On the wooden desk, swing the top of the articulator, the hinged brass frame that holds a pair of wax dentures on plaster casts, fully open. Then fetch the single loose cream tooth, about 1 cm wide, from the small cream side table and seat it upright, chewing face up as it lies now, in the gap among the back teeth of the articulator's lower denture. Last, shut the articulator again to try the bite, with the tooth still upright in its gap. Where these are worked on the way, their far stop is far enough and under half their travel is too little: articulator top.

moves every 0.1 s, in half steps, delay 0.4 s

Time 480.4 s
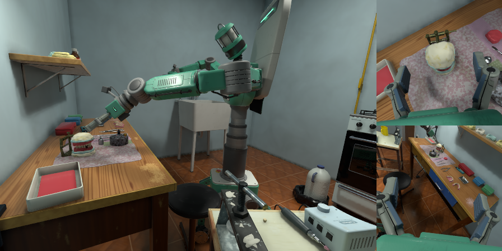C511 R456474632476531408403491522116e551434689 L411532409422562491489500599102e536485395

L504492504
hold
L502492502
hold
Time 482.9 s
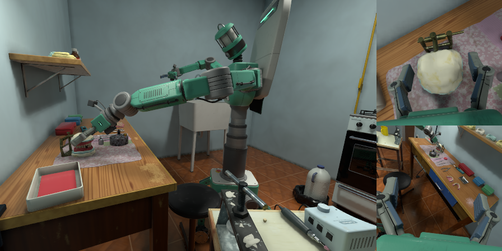C511 R456474632476531408403491522116e551434689 L399545407422562492489500599083e523489403

hold
L502490502
L500482500
L496468500
L494460501
L488454501
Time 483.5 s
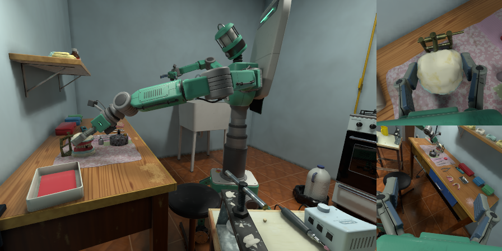C511 R456474632476531408403491522116e551434689 L399545407422562492489500599072e523489403

L482456500
L474460500
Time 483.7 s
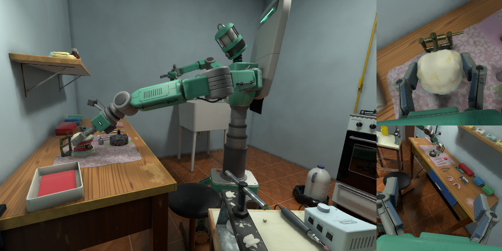C511 R456474632476531408403491522116e551434689 L398544407422562492489500599072e523489403

L470464499
L464472499
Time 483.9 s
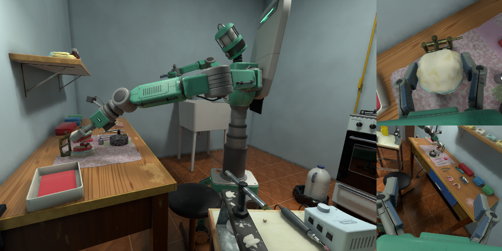C511 R456474632476531408403491522116e551434689 L398540407422562492489500599073e523488403

L462478497
L462486497
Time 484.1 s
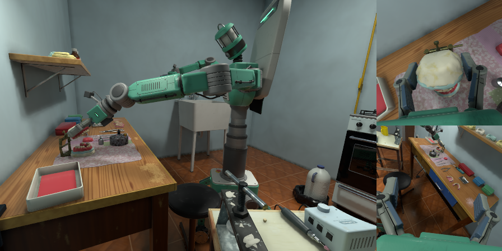C511 R456474632476531408403491522116e551434690 L396536407422562492489500599073e521486404

L464492497
L474496498
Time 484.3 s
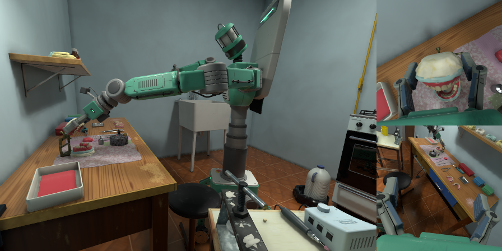C511 R456474632476531408403491522116e551434690 L392533407422562492489500599073e519485406

L484498499500500502525
L494498501
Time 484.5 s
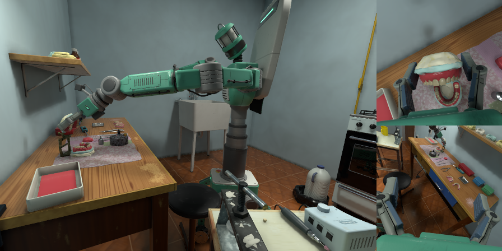C511 R456474632476531408403491522116e551434690 L388531406422562492489500599073e515485410

hold
hold
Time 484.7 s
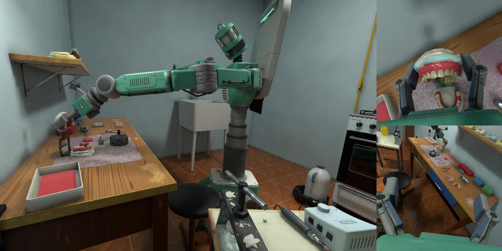C511 R456474632476531408403491522116e551434690 L384530406422562492489500599073e511485414

hold
hold
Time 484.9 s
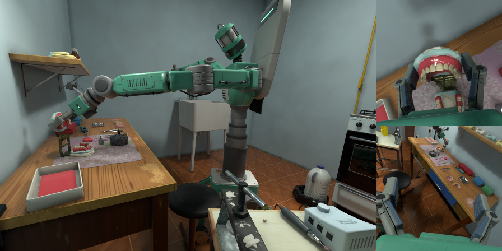C511 R456474632476531408403491522116e551434689 L381530405422562492489500599073e508486416

hold
hold
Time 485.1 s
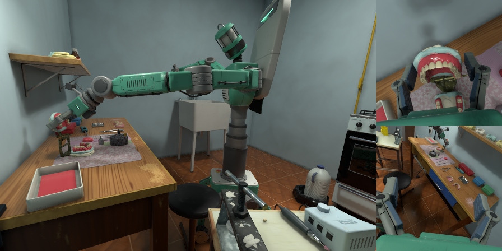C511 R456474632476531408403491522116e551434690 L381530405422562492490499599092e508486417

hold
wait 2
L504496502
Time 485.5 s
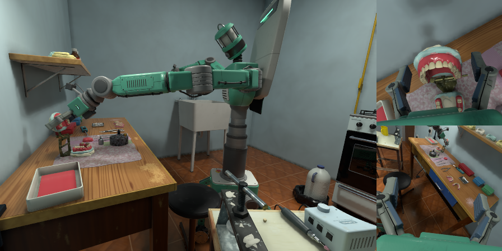C511 R456474632476531408403491522116e551434690 L381531405421561492489499599098e508486417

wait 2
L518494502
L539494505
L567492506500498500500e557492443
L587492506500494498492e571494437
L602500499500486496500
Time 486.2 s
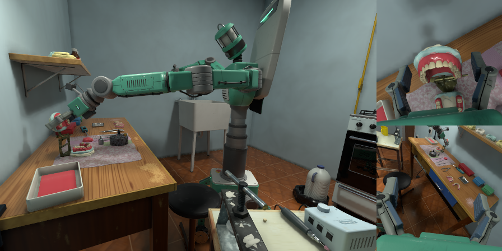C511 R456474632476531408403491522116e551434690 L381531405421561492489499599098e508486416

L606502492502478496484
L609520488501470494500
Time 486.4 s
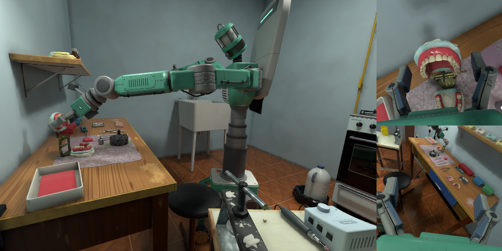C511 R456474632477531408403491522116e551434690 L384530406422561492489500599098e512485412

L607518486501466494480
L609518484501466494500
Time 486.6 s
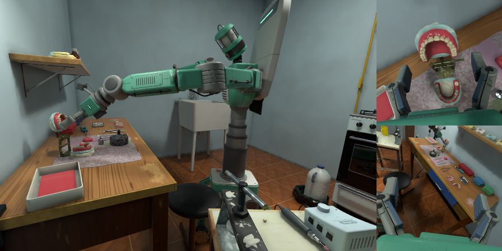C511 R456474632477531408403491522116e551434690 L393530406422562490487500599098e520485405

L609518482503466494491
L609520482503464494500e550508479
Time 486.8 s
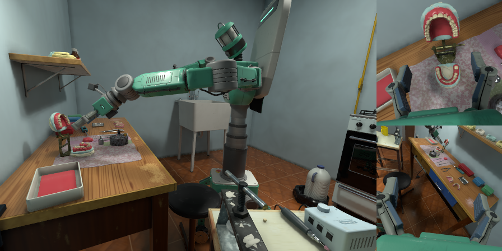C511 R456474632477531408403491522116e550433690 L404531405424563484480500598093e528483399

L607520484503464494492
L607520484501464494500
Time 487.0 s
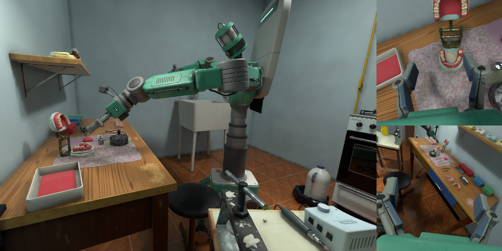C511 R456474632476531408403491522116e550433690 L415533404427564476468500595073e535483395

L607518482502464496491
L609522482502464496500
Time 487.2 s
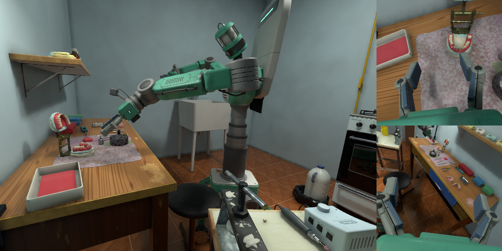C511 R456474632477531408403491522116e550433690 L426535402432566468457500590064e542483392

L609522482502464496491
L609524482502464498500
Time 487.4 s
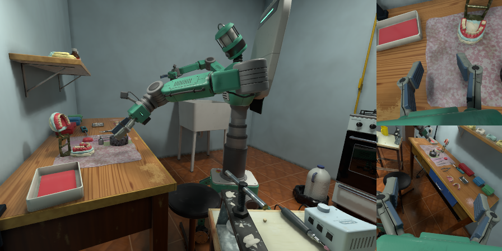C511 R456474632477531408403491522116e551434689 L437537400438567460446499584056e548484390

L607524480502462498493
L607526480502462498500
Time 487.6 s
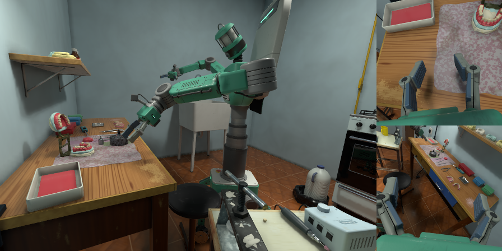C511 R456474632476531408403491522116e550434689 L448539398444568453436500576048e554483388

L607526480500462498500
L606530478500464498500
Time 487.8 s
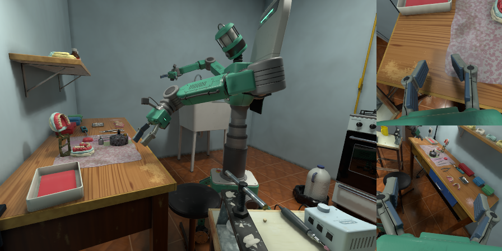C511 R456474632476531408403491522116e550434689 L460542397451569447426500568039e559483387

L606532478500464498500
L604532478500464498500
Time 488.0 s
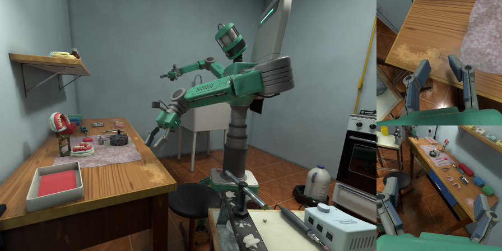C511 R456474632476531408403491522116e550434689 L471545395458569442418499558032e564483386

L603532481500462498500
L603534481500462498500
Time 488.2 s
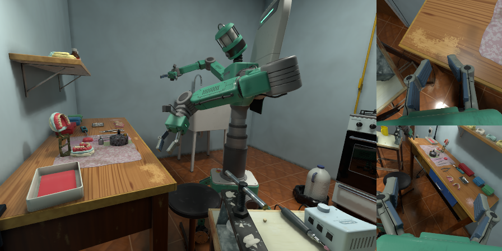C511 R456474632476531408403491522116e550434689 L482548392466570437411499546032e569483385

L602536479498464498500e524490500
L600536477498464500500e522490500
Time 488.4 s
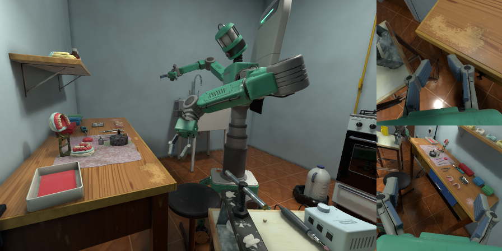C511 R456474632476531408403491522116e550434689 L493551390475570433406499535032e574482385

L596536475498462500500e520490502
L594538471498462498500e516496503
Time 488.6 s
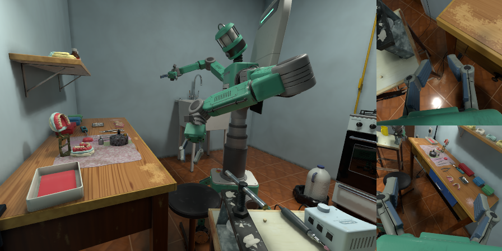C511 R456474632476531408403491522116e550434689 L503555388484570430402499522032e578482385

L592538470496462498500e516496499
L589536466496462498500e514496501
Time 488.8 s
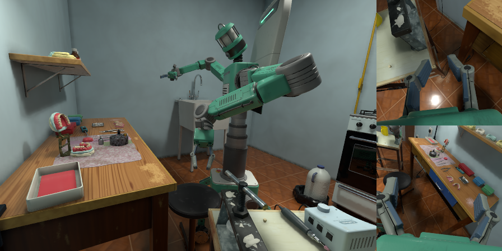C511 R456474632476531408403491522116e550434689 L514559386494570428400500509032e581481385

L585534464496464498500e510498501
L583534462496464498500e506500501
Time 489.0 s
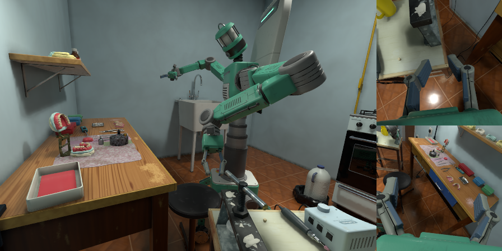C511 R456474632476531408403491522116e550434689 L524563383503569428400499495032e583480385

L577532463496464498500
L565528464498468498500
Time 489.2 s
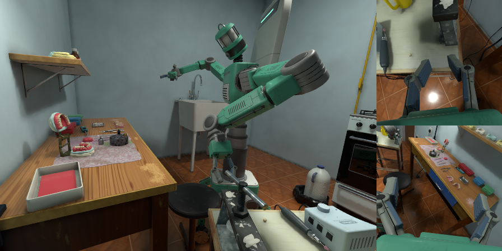C511 R456474632476531408403491522116e550434689 L534568380514568428402500482032e585479385

L555522469498474498500
L540514478498482500500
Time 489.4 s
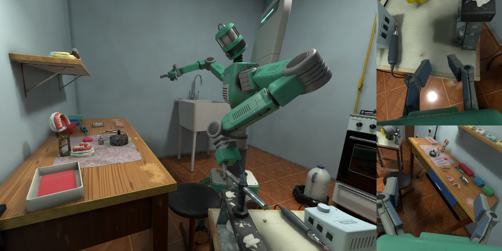C511 R456474632476531408403491522116e550434689 L543572376523567429405500469032e587479385

L525508488498488500500
L512502495
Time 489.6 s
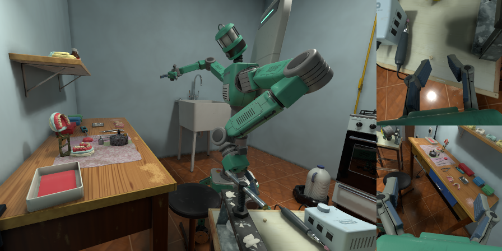C511 R456474632476531408403491522116e550434689 L551576372533565432410500456032e588479385

L504498500500498500500
hold
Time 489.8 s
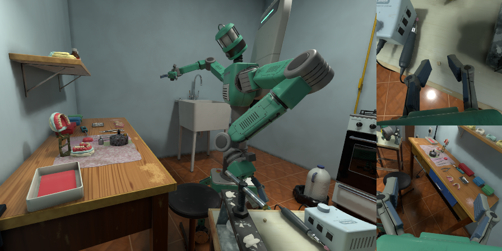C511 R456474632476531408403491522116e550434689 L557579368540565435415500448032e588479385

hold
hold
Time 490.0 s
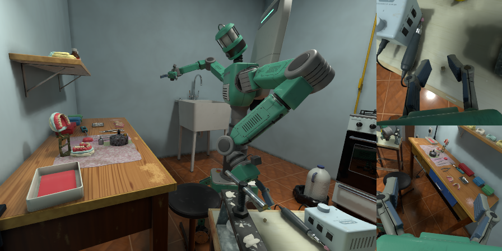C511 R456474632476531408403491522116e550434689 L560580366543564437417500444032e588479386

hold
L500496500
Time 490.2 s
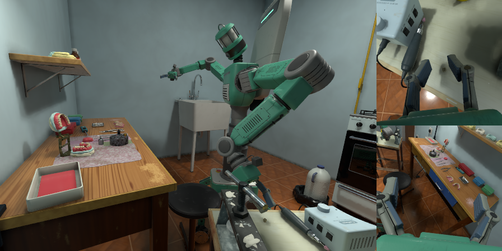C511 R456474632476531408403491522116e550434689 L560580366544564437418500443032e588479386

L498498500
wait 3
L502502500500500500496
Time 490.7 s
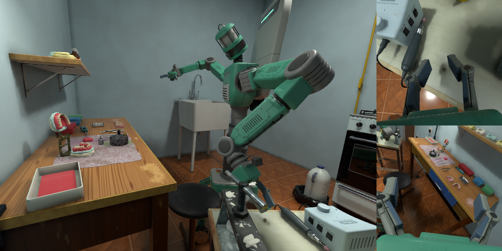C511 R456474632476531408403491522116e550434689 L560580366544564437418500443032e588479386

L502508498500500500491
L504518498
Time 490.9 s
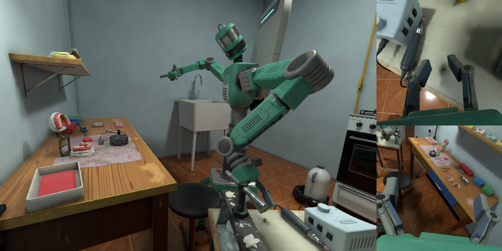C511 R456474632476531408403491522116e550434689 L560580366544564437418500443032e588480385

L504526496500500500489
L502526498
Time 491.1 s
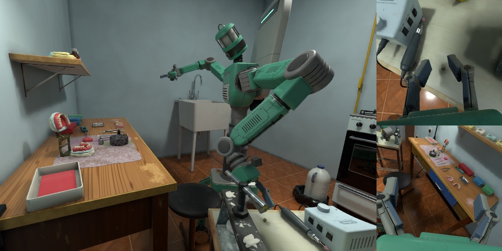C511 R456474632476531408403491522116e550434689 L560580366544564437418500443032e588480385

L502520498
L502512500
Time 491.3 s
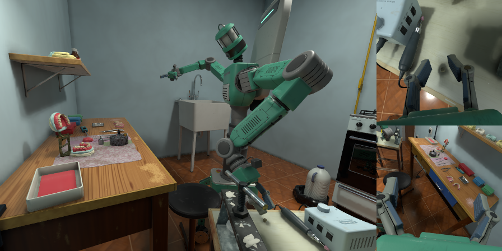C511 R456474632476531408403491522116e550434689 L560582365544564437418500443032e587480385

L502506500
hold
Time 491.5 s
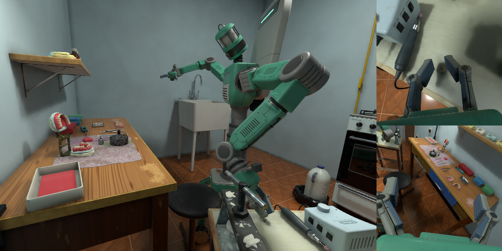C511 R456474632476531408403491522116e550434689 L560585365544564437418500443021e584481385

hold
L502496502500500500486
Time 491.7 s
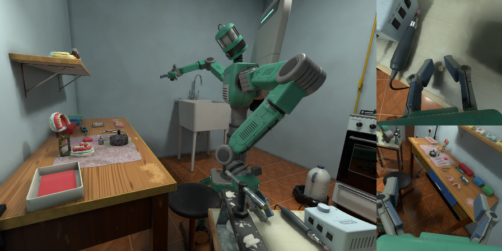C511 R456474632476531408403491522116e550434689 L560588365544564437418500443021e582482385

hold
L502498502
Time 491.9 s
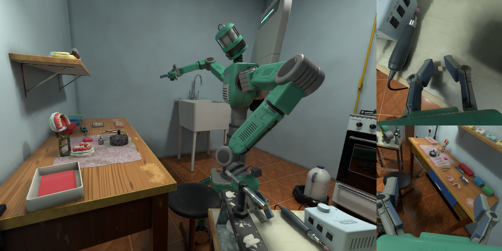C511 R456474632476531408403491522116e550434689 L560588364544564437418500443021e581482385

L500498502
hold
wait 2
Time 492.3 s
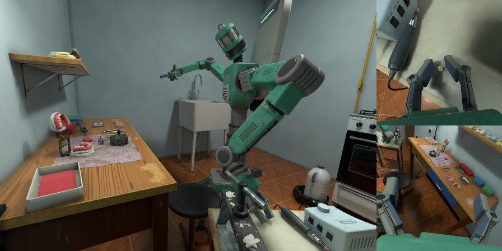C511 R456474632476531408403491522116e550434689 L560588365544564437418500443021e581482385

hold
L502488502
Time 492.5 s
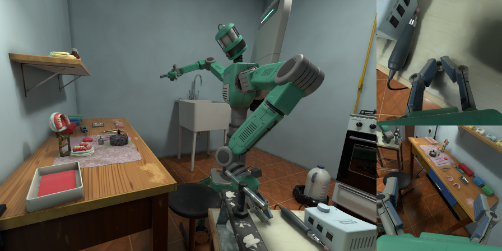C511 R456474632476531408403491522116e550434689 L560589365544564437418500443009e581483385

L502478502
L502466502
L502460500
L502464500
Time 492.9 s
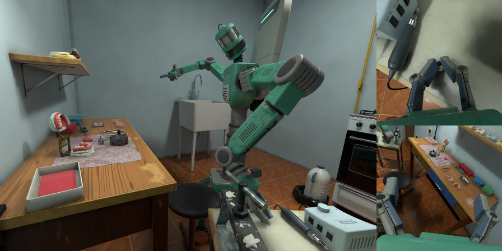C511 R456474632476531408403491522116e550434689 L560588365544564437418500443009e581483385

L502472500
hold
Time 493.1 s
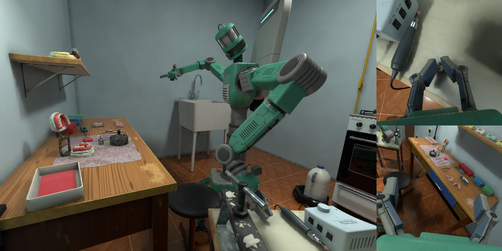C511 R456474632476531408403491522116e550434689 L560586365544564437418500443009e582482385

hold
L502496502
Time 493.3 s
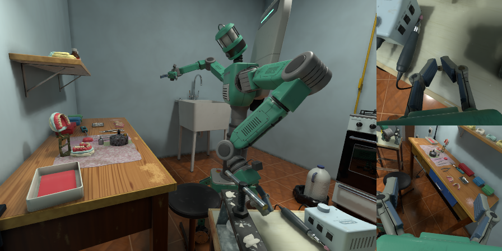C511 R456474632476531408403491522116e550434689 L560582365544564437418500443009e586481385

hold
L500494502
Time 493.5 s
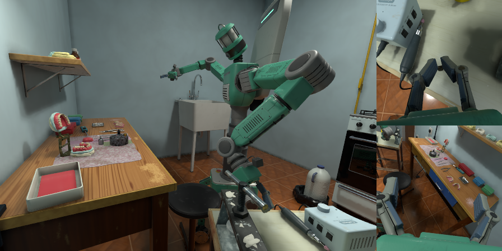C511 R456474632476531408403491522116e550434689 L560580365544564437418500443009e589480386

L491492507500506500500
L475486512500512500500e490496499
L452474522498522500500e486496497
